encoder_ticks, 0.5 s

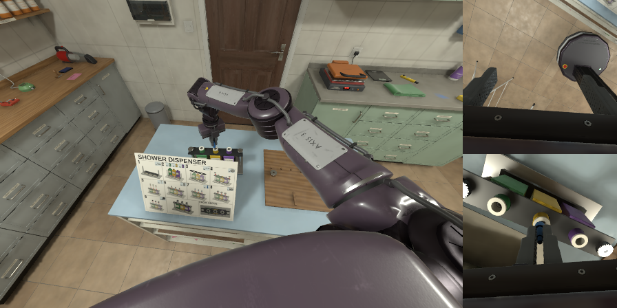R joints 89 -2 -117 31 -74 22 116, 639 -90 191, 0 0 -100, 18 -98 0, 8. L joints 17 137 -17 112 -76 43 103, 326 486 457, 0 0 -100, 0 -100 0, 110. Torso joints 911. Base. Head -17 52. Camera 128 -17 755, 59 -19 -79, -30 -95 0
3057,2024,721,2400,1203,2295,3371,8,2243,3603,1852,3325,1189,2532,3225,110,911,0,0,2048,1850,2639

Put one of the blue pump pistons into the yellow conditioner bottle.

3057,2024,721,2400,1204,2295,3372,0,2242,3603,1851,3324,1189,2532,3223,110,911,0,0,2048,1852,2639
